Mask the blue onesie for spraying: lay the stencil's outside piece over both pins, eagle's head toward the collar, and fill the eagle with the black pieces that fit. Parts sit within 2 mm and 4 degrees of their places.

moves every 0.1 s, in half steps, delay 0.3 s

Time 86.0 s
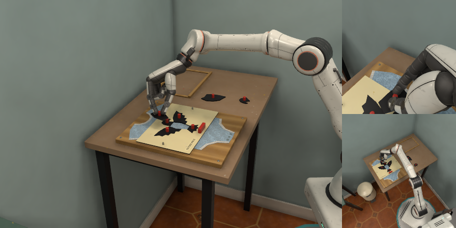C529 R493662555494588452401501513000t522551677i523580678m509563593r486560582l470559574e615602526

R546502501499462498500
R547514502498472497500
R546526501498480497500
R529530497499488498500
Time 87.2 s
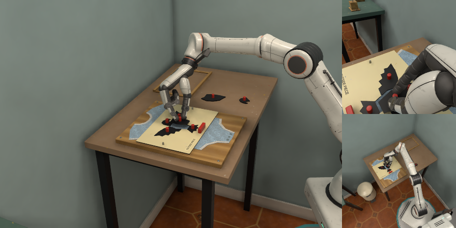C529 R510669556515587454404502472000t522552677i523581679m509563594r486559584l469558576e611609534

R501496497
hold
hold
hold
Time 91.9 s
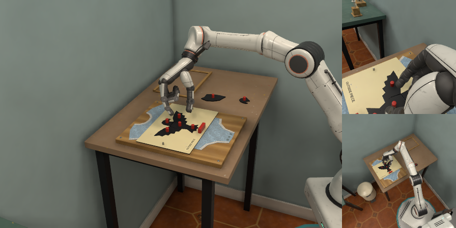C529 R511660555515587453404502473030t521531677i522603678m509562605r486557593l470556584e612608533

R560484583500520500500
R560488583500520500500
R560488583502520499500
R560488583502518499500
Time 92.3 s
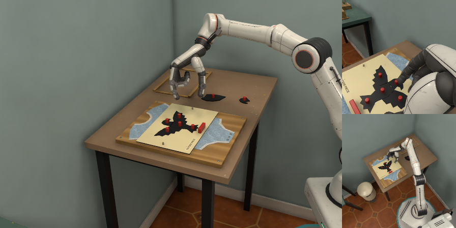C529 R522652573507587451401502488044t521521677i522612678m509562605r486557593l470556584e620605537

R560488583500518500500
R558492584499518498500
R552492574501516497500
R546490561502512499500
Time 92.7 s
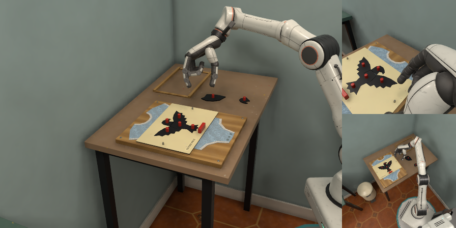C529 R535650592499587450400501504044t521521677i522612678m509562605r486557593l470556584e626605542

R533492545
R521496527502502499500
R509498511
hold
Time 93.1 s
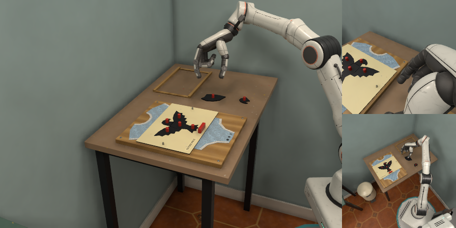C529 R544648607495587450401502513044t521521677i522612678m509562605r486557593l470556584e629608548

hold
hold
hold
hold
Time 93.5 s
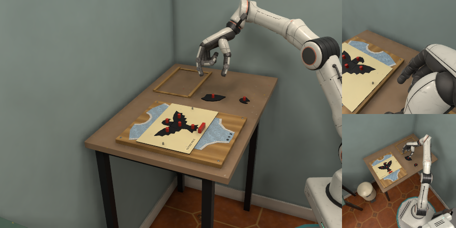C529 R546648608495587451401502513044t521521677i522612678m509562605r486557593l470556584e630609549

R502498499
hold
hold
hold
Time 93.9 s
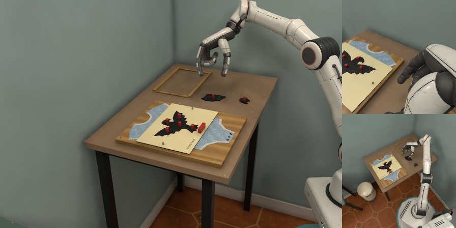C529 R545648608496587451401502513044t521521677i522612678m509562605r486557593l470556584e629609550

hold
hold
hold
hold
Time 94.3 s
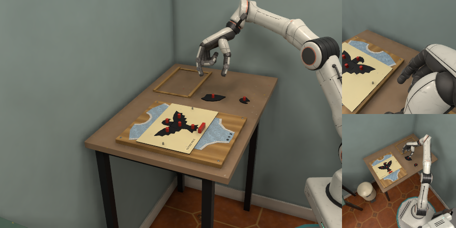C529 R546648609496587451401502513044t521521677i522612678m509562605r486557593l470556584e629609550

done
